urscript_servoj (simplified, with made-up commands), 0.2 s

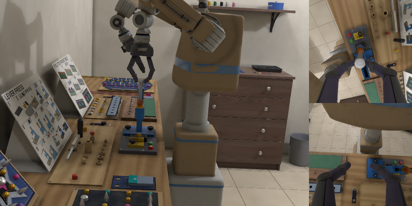R joints 119 1 -111 92 -70 58 89, 256 -81 280, -51 -2 -86, -1 100 -1, 47, tips 0 -33 146, 0 32 146. L joints 126 16 -101 131 -67 25 11, 261 134 271, 0 1 -100, 96 -27 0, 21, tips 0 18 145, 0 -20 146. Torso joints 600. Base. Camera 251 1678 562, -3 -97 -24, -100 2 5
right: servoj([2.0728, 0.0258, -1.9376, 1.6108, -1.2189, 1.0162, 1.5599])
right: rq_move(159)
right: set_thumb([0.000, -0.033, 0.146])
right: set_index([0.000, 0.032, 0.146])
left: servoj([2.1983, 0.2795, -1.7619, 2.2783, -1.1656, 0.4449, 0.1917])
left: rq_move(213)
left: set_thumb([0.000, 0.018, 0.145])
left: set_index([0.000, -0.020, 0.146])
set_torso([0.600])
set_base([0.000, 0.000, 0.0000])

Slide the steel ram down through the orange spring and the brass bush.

right: rq_move(158)
right: set_index([0.000, 0.031, 0.147])
left: servoj([2.1849, 0.2765, -1.7692, 2.2836, -1.1633, 0.4254, 0.1957])
left: rq_move(243)
left: set_thumb([0.000, -0.008, 0.133])
left: set_index([0.000, 0.018, 0.125])
set_base([0.000, 0.000, 0.0002])
